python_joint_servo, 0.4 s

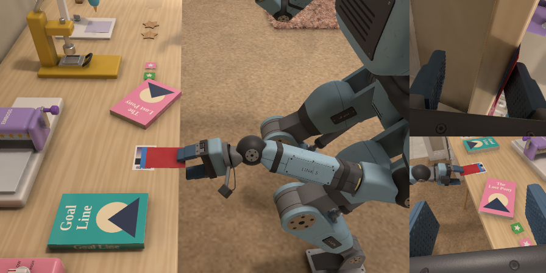R joints 17 32 -3 124 -87 68 -45, 505 -219 1056, 31 93 -20, 94 -28 19, 94. L joints -9 6 -12 108 -22 -29 117, 560 230 735, 95 -1 -31, 31 0 95, 64. Torso joints 251. Camera 563 852 1434, -5 -72 -69, -100 4 4
right.servo_j([0.298, 0.558, -0.056, 2.169, -1.524, 1.178, -0.786])
right.gripper.move(0.094)
left.servo_j([-0.149, 0.099, -0.210, 1.884, -0.382, -0.509, 2.036])
left.gripper.move(0.064)
torso.move(0.251)

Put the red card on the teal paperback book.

left.servo_j([-0.134, 0.113, -0.224, 1.929, -0.376, -0.571, 2.041])
